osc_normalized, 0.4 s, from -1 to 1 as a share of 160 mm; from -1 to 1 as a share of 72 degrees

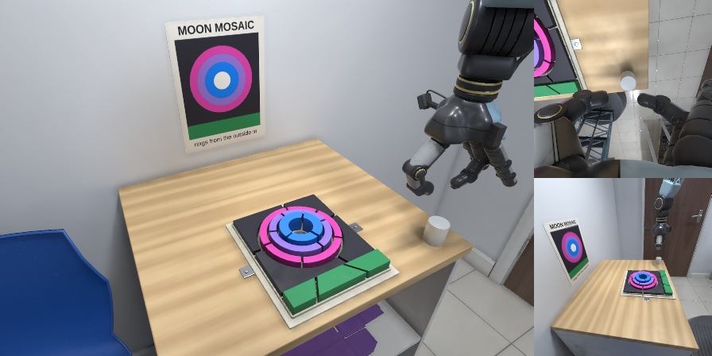R 533 -243 124, 0 0 -100, 0 -100 0, 44, tips 0 -35 158, 30 125 157, 0 33 160, -30 124 157. Base. Camera 161 209 470, 80 -25 -55, -30 -95 -1

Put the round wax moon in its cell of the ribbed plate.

[0.001, 0.001, 0.021, 0.000, 0.000, 0.000, 0.37, 0.000, 0.000, 0.000, 0.000, 0.000, 0.000, 0.000, 0.000, 0.000, 0.000, 0.000, 0.000, 0.000, 0.000, 0.000]
